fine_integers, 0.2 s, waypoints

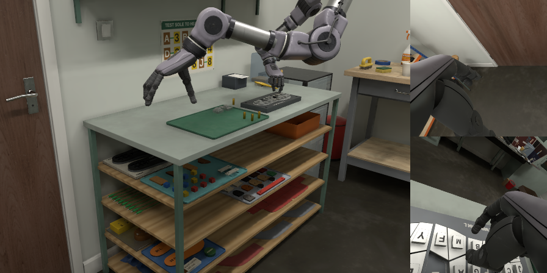R 73 -543 929, -1 0 -100, -37 93 0, 14, tips 15 26 125, 22 67 125, 5 44 74, -11 40 66, -27 38 59. L 593 424 1133, 0 0 -100, -100 0 0, 96, tips 15 12 123, 26 -105 124, 5 -106 125, -16 -106 122, -40 -102 103. Base. Camera 551 1392 1389, -5 -94 -35, -100 5 1
7253,-54349,92859,5817,-30748,39,1415,1481,2601,12453,2222,6666,12548,500,4368,7441,-1127,3963,6568,-2708,3779,5940,59256,42428,113262,22212,-22213,3,9600,1505,1200,12308,2592,-10544,12443,500,-10621,12530,-1612,-10634,12168,-3972,-10203,10318,0,0,0

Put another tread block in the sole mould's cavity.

16482,-49786,92859,12,-31387,-96,1377,1512,2627,12439,2220,6700,12521,500,4304,7399,-1175,3958,6580,-2670,3794,5941,59250,42465,113285,22210,-22219,-5,9600,1500,1194,12310,2592,-10540,12445,500,-10616,12531,-1612,-10633,12168,-3972,-10201,10319,15,-13,8
